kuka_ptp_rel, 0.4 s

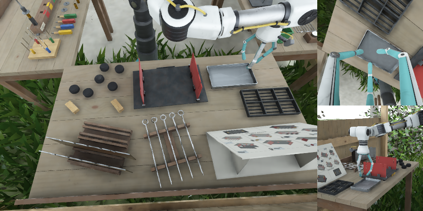R joints 73 28 -67 63 -111 93 0, 662 -138 106, 3 2 -100, -86 -51 -3, 49, tips 0 -31 199, 27 15 199, -27 15 200. Torso joints 393. Base. Camera 530 -781 697, -23 38 -89, 89 45 -4

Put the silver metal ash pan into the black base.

GRIP(72.4)
SET_thumb({thumb_x 0.0, thumb_y 1.5, thumb_z 0.2})
SET_index({index_x 17.7, index_y 10.9, index_z 1.9})
SET_middle({middle_x -17.7, middle_y 9.9, middle_z 1.9})
